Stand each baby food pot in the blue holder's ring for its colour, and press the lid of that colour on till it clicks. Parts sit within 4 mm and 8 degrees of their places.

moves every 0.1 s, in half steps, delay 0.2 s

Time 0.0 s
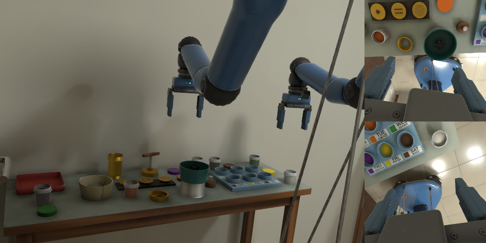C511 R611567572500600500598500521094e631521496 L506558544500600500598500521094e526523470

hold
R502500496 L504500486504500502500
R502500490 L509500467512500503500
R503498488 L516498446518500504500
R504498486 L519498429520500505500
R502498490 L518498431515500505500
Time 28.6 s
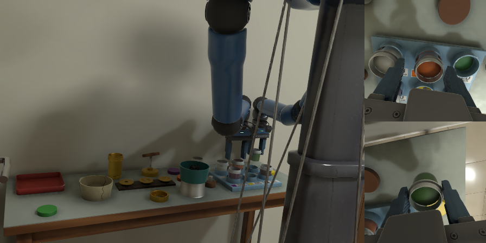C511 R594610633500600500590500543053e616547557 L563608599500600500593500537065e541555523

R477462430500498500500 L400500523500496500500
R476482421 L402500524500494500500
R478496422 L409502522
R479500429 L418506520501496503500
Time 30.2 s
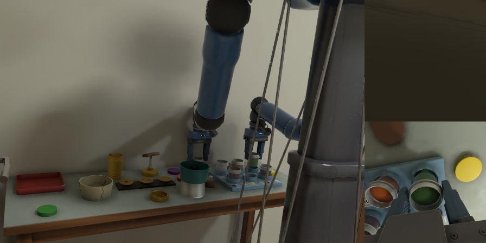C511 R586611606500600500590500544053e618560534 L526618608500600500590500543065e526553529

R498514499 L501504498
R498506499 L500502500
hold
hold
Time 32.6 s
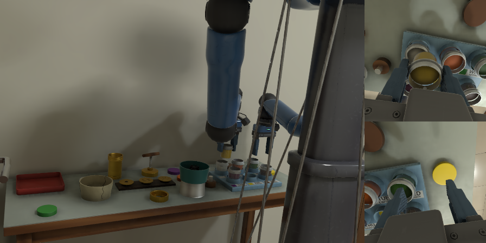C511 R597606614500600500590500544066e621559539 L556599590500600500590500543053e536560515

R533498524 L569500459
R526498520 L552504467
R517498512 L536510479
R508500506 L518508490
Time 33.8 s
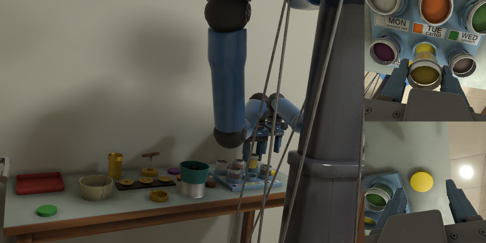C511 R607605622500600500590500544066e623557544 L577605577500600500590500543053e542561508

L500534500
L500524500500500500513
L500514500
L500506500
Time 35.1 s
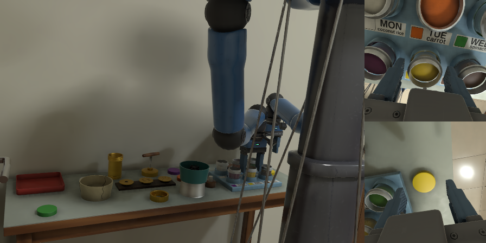C511 R604606622500600500590500544066e623556544 L577612577500600500590500543066e541562506

R422500502 L421452486
R421500504 L397478480
R424502503 L389490478503500499500
R426504504 L388494480505500498500
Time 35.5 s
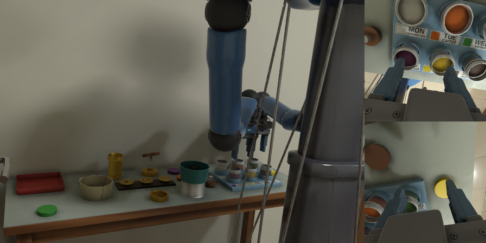C511 R589606623500600500590500544066e617554547 L564600575500600500590500543066e537563504

R426512504 L388494480506500501500
R430520504 L391494479505500502500
R442532502 L396494482505498502500
R455540502 L404494483
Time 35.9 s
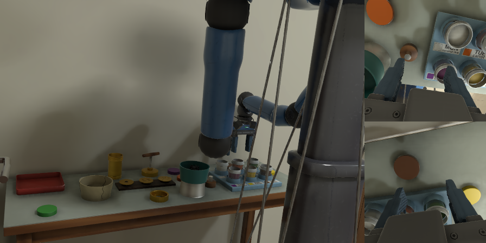C511 R573608623501600500590500544066e609549551 L540598571501600504590497543066e529566495

R473538501 L425496486503500503500
R488530501 L447498491
R497516501 L471498496
hold
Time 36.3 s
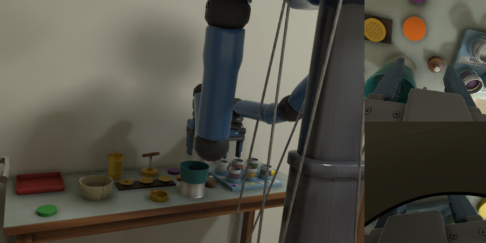C511 R564616624501600500590500544066e603544555 L522597567500600507590497543066e526567489

R503500499
hold
hold
hold
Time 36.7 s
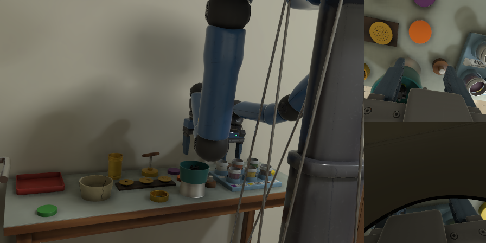C511 R564617624500600500590500544066e602544555 L519597567500600507590497543066e526567489

R500520500
R500540500
R499540502
R499528502502502501479
R500518500
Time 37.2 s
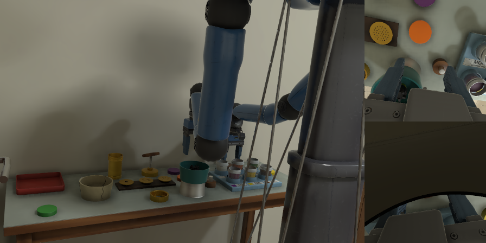C511 R564622624500600500590500544066e602543557 L519597567500600507590497543066e526567489

R501512498
hold
hold
hold
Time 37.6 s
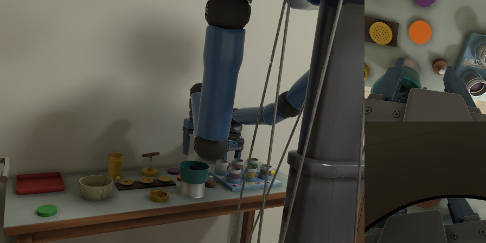C511 R564627624500600500590500543056e601541558 L519597567500600507590497543066e526567489

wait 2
R500486500 L476500494499500502500
R501472498 L449502490
R502456495 L425502486
R507448490 L408504480497500501500
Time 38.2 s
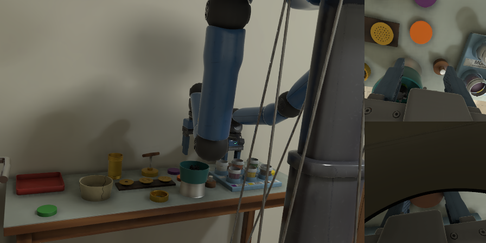C511 R564626624500600500590500543055e601542557 L517597567499600507590498543066e526567488

R512444483 L400504479497500503500
R519448478 L399502481497500503500
R523454473 L399502481
R527460468 L399504481497500501500
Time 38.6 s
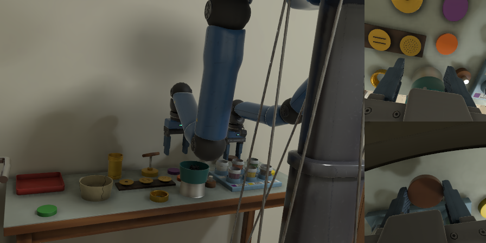C511 R566615622500600501590500543055e605547552 L499598563499600505590499543066e524567489

R531466461 L400504479496500500500
R534474458498500499500 L400502479496500500500
R535480457 L402502480496500500500
R535484457 L401504482494500499500
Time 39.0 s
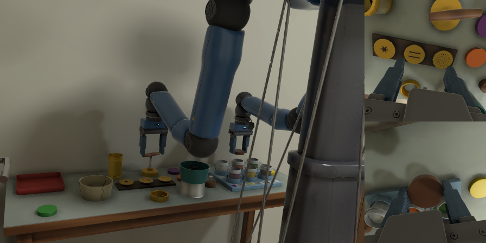C511 R571606615500600501590500543055e610554544 L477599559499600503590499543066e518566493

R535488457 L399504481
R536492455 L399502481
R537492453 L401502482
R538492454 L401506482
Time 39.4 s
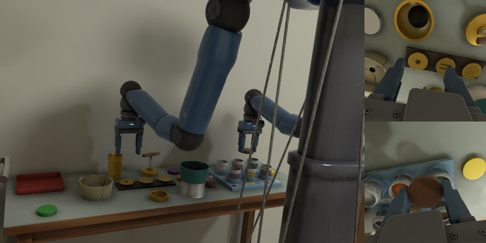C511 R579602605500600500590500543055e615559536 L455600554500600500590500543066e508563499

R538492456 L403516481
R536494455 L412530482
R532494458502500501500 L433550487
R530494463504500502500 L457566494
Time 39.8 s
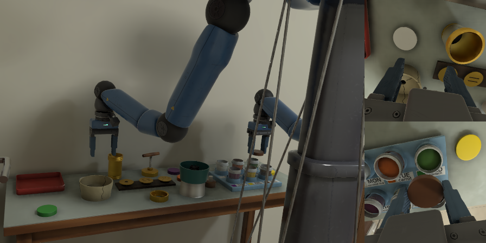C511 R587600595500600500590500543055e621563526 L433602550500600500590500543066e495558503

R524494471504500502500 L481562498
R518496480504500502500 L496546500
R509498489 L502524501
R503500497
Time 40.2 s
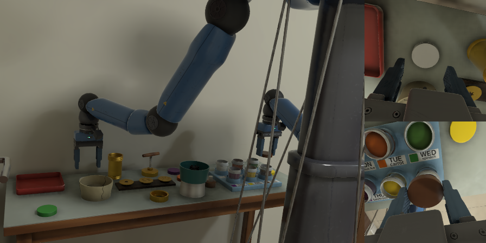C511 R594599587499600503590500543055e626566517 L422614548500600499590500543066e489555505

hold
L500500500
hold
hold
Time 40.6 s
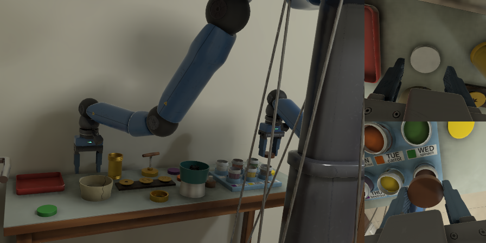C511 R595599586498600504590500543055e627566515 L423617548500600500590500543066e489555504

R500524500498500499500 L500520500
R500546500496500498500 L500540500
R501548498496500498500 L500540500
R500540500496500498500 L500530500502500501479
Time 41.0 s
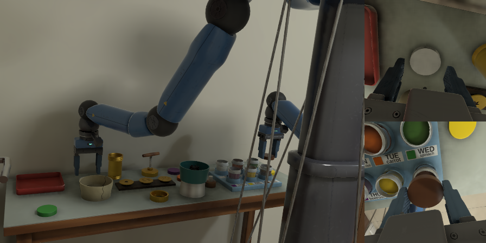C511 R595602586499600502590500543055e627566515 L422620548500600499590500543066e489555505

R500530500 L500520500
R501522498 L500510500
R501528498 L500502500
R500534500
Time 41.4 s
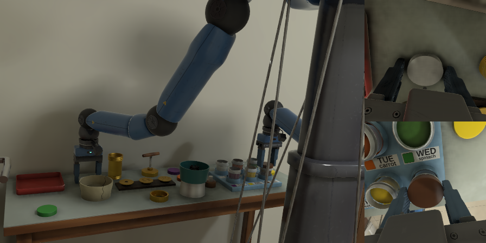C511 R595610586500600500590500543055e627566514 L422627548500600500590500543059e489555505

R501536498
R501532498498500499511
R501516498496500500500 L499502506498500499500
R501502498 L499502506
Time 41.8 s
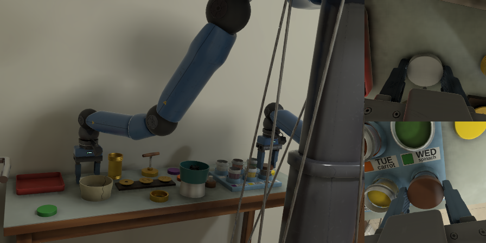C511 R595612586500600502590499543055e627566514 L423627547500600501590500543055e489555505

R501500498
hold
hold
hold
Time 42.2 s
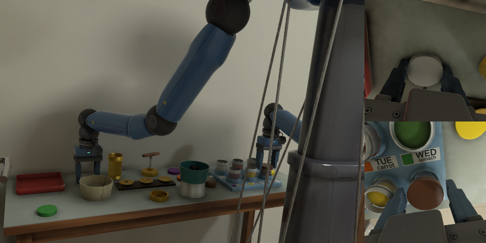C511 R595612586500600500590500543066e627567514 L422627548500600500590500543055e488555505

R500498500
hold
hold
hold
